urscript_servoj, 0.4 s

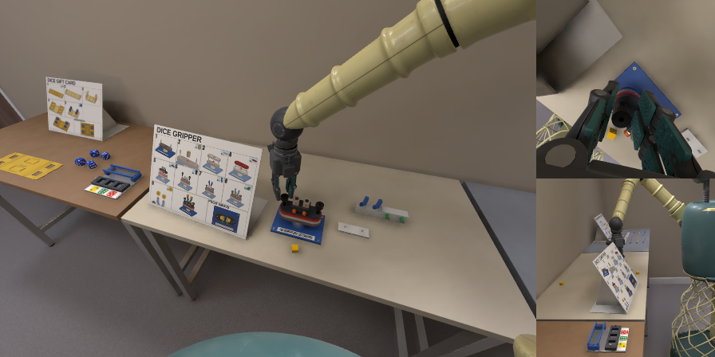R joints 140 12 38 114 -45 -48 42, 632 2 131, -1 0 -100, 30 -95 0, 29. Torso joints 597. Base. Camera 135 7 604, 76 7 -65, 9 -100 0
servoj([2.4406, 0.2014, 0.6666, 1.9822, -0.7791, -0.8334, 0.7348])
rq_move(189)
set_torso([0.597])
set_base([0.000, 0.000, 0.0000])

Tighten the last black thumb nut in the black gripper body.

servoj([2.3193, 0.3156, 0.8429, 1.9991, -0.9879, -0.9699, -0.0384])
set_base([0.000, 0.000, -0.0002])
